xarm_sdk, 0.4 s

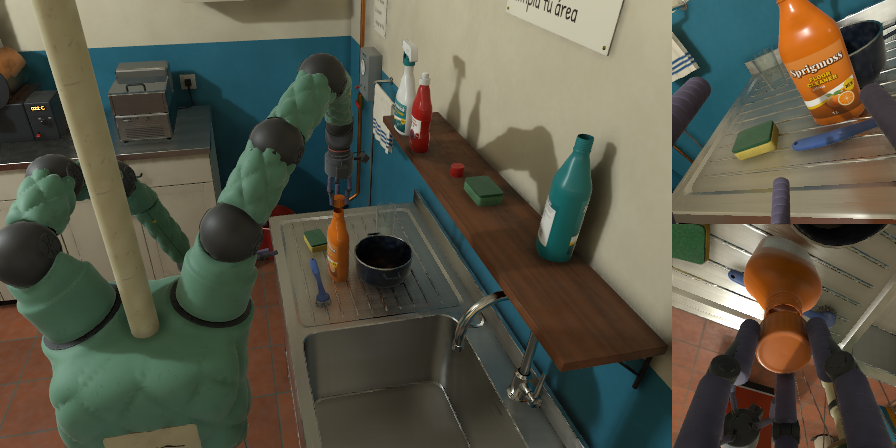R 511 -488 1185, -1 1 -100, -55 -84 0, 38. L 492 -274 1067, 25 -97 0, -97 -25 0, 102. Camera -785 -225 1970, 82 -16 -55, -19 -98 0
right.set_servo_cartesian([511.0, -488.0, 1185.3, -179.9, 0.4, -33.1])
right.set_gripper_position(315)
left.set_servo_cartesian([492.5, -274.1, 1067.3, 146.3, -89.7, -42.0])
left.set_gripper_position(850)

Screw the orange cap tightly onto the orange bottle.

right.set_servo_cartesian([511.1, -487.1, 1157.1, -179.8, 0.0, -32.7])
right.set_gripper_position(172)
left.set_servo_cartesian([492.4, -274.2, 1067.4, 147.8, -89.7, -43.5])
